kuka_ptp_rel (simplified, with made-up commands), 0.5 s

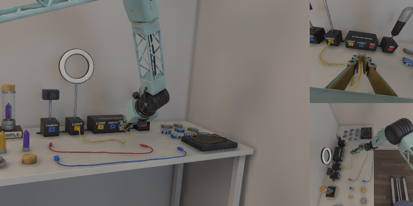R joints -34 67 88 108 46 28, 744 766 73, 2 84 -54, 100 -2 1, 10. Torso joints 225. Base. Camera 122 -573 447, 50 85 -17, 87 -49 8

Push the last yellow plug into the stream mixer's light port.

PTP_REL {A1 -5.40, A2 0.50, A3 1.52, A4 7.71, A5 -1.30, A6 -3.97}
GRIP(0.0)
